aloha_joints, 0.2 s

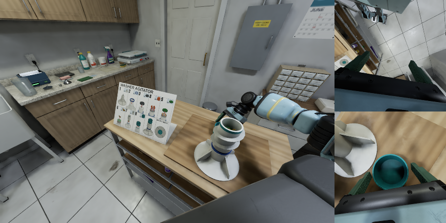R joints 82 67 -82 63 118 -79 85, 476 -495 76, 5 49 -87, 100 -10 1, 110. L joints 11 123 43 127 -37 98 -126, 227 286 424, 0 0 -100, 0 100 0, 110. Torso joints 505. Base. Head -17 37. Camera 113 -26 564, 76 -24 -60, -30 -96 0
[0.199, 2.149, 0.752, 2.213, -0.652, 1.707, -2.200, 1.00, 1.432, 1.166, -1.435, 1.099, 2.060, -1.376, 1.488, 1.00, 0.505, 0.000, 0.000, 0.000, -0.301, 0.649]

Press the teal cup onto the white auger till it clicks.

[0.199, 2.149, 0.752, 2.213, -0.652, 1.707, -2.200, 1.00, 1.432, 1.165, -1.435, 1.097, 2.060, -1.377, 1.487, 0.75, 0.505, 0.000, 0.000, 0.000, -0.300, 0.649]
